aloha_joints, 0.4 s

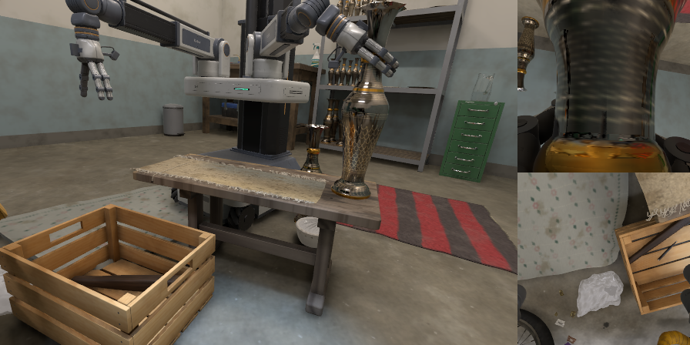R joints -13 93 215 0 -93 -77, 667 -23 559, 0 0 -100, 0 100 0, 126, tips 0 -75 146, 12 74 147, -12 74 147. L joints 49 93 44 -51 -66 -23, 292 717 666, -25 80 -55, -96 -29 2, 0, tips 0 8 143, 12 -12 145, -12 -1 142. Torso joints 265. Camera 1040 886 593, -77 -57 -29, -60 80 6
[0.861, 1.626, 0.044, -0.891, -1.145, -0.399, 0.00, 0.000, 0.008, 0.143, 0.012, -0.012, 0.145, -0.012, -0.001, 0.142, -0.234, 1.617, 0.215, -0.001, -1.618, -1.337, 1.00, 0.000, -0.075, 0.146, 0.012, 0.074, 0.147, -0.012, 0.074, 0.147, 0.265]

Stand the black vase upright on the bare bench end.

[0.861, 1.627, 0.045, -0.890, -1.149, -0.401, 0.40, 0.000, 0.043, 0.144, 0.012, -0.038, 0.146, -0.012, -0.032, 0.147, -0.234, 1.617, 0.215, -0.001, -1.618, -1.337, 1.00, 0.000, -0.075, 0.146, 0.012, 0.074, 0.147, -0.012, 0.074, 0.147, 0.265]
